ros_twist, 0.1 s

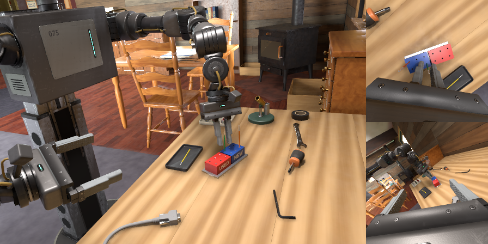R 562 -319 198, 31 95 -7, 90 -31 -31, 110. L 656 46 70, 18 -18 -97, -71 -71 0, 18. Camera 968 -612 460, -52 75 -40, 84 53 -10

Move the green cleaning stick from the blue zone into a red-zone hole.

right_twist: {linear: {x: 0.000, y: 0.000, z: 0.000}, angular: {x: 0.00, y: 0.00, z: 0.00}}
right_gripper: {position: 0.110}
left_twist: {linear: {x: 0.000, y: 0.000, z: 0.000}, angular: {x: 0.00, y: 0.00, z: 0.00}}
left_gripper: {position: 0.018}
